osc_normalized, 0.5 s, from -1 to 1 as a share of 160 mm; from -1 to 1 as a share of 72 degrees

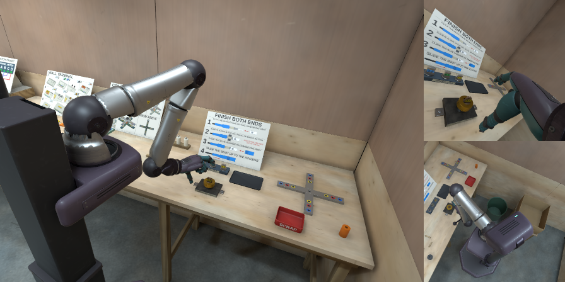R 441 -125 147, 50 -28 -82, 71 -40 57, 96, tips 15 -12 123, 23 106 124, 6 106 125, -10 40 67, -22 39 60. Base. Camera -292 -546 786, 77 40 -50, 49 -87 7

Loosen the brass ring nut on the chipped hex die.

[0.000, 0.002, 0.000, 0.000, 0.000, 0.000, -1.00, 0.000, 0.000, 0.000, 0.000, 0.000, 0.000, 0.000, 0.000, 0.000, 0.000, 0.000, 0.000, 0.000, 0.000, 0.000, 0.227, -0.497, 0.089]
